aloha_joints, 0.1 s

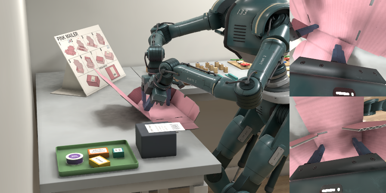R joints 74 25 -90 98 74 -85 -18, 430 -62 815, 0 0 -100, -100 -3 0, 90. L joints 47 35 -56 102 63 -67 49, 500 66 844, 28 -50 -82, 13 86 -48, 0. Torso joints 362. Base. Camera 927 1767 1384, -23 -93 -27, -97 24 -2
[0.815, 0.616, -0.971, 1.775, 1.091, -1.164, 0.847, 0.00, 1.283, 0.437, -1.578, 1.705, 1.295, -1.481, -0.316, 0.81, 0.362, 0.000, 0.000, 0.000]

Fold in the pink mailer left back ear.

[0.836, 0.688, -0.921, 1.833, 1.191, -1.219, 0.832, 0.00, 1.269, 0.435, -1.590, 1.699, 1.276, -1.463, -0.315, 0.81, 0.361, 0.000, 0.000, 0.000]
